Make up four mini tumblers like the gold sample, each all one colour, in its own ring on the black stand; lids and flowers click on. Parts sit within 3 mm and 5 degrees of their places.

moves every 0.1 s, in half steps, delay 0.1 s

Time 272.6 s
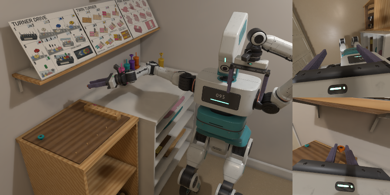C529 R414669606404526514514500599033e516665666 L608636503500600500417500556128e676598496

B465502430
R502498501500502500500 L501500498 B464502427
B463503426
B463503427
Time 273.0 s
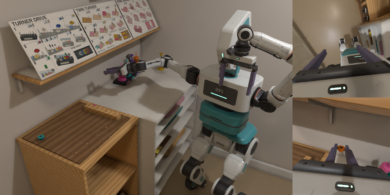C529 R435669663410526535536500593033e548665699 L602636520500600500432500573128e666598498

B465502430
B468502435
B471502442
R499500497 B475501451
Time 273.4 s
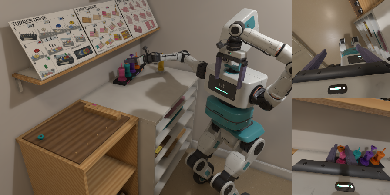C529 R467669711419526553555500584033e584665722 L600636536500600500449500586128e658598502

R499500497 B481501461
B487501472
R497500497 B493500485
R495498496 L501500498
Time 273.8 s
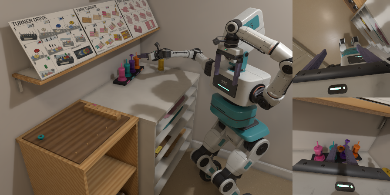C529 R487669733425526562564500577033e601665730 L600636545500600500458500591128e655598503

R497500497e494508498
hold
hold
hold
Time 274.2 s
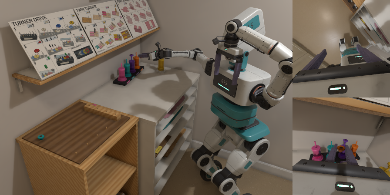C529 R487669732426526562564500577033e599666730 L600636545500600500458500591128e655597503

hold
hold
R498498516501498503500
R496496535504496506500
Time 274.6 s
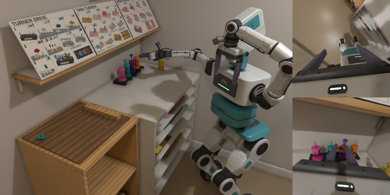C529 R487669734425525562564500577033e601666730 L600636545500600500458500591128e655597503

R493494555506494508500
R493492569507492509500
R492488582507490509500e548512502
R492486590504488506500e538510501
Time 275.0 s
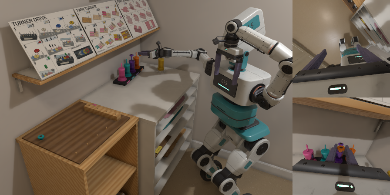C529 R485667749421517558559500581033e609668731 L600635545500600500458500591128e655597503

R491484592500490500500e527498501
R488482589499492497500e508490501
R483484585496494494500e487480502
R478492579494498492500e472478501
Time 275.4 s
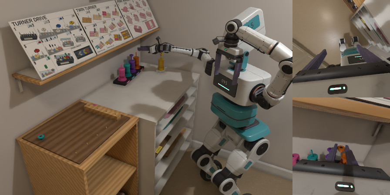C529 R482664769417520553554500584033e611665731 L600636545500600500458500591128e655597503

R474506563494502492500e462484499
R471520545496502492500e460492499
R477526530498502495500e468498499
R483524517e480500495
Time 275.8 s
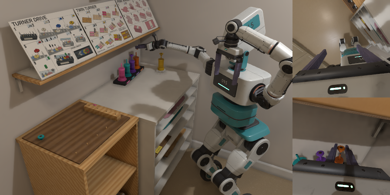C529 R476667780419526553555500584033e604663730 L600636545500600500458500591128e655597503

R489516507
R493510502
R497506501
R499502502
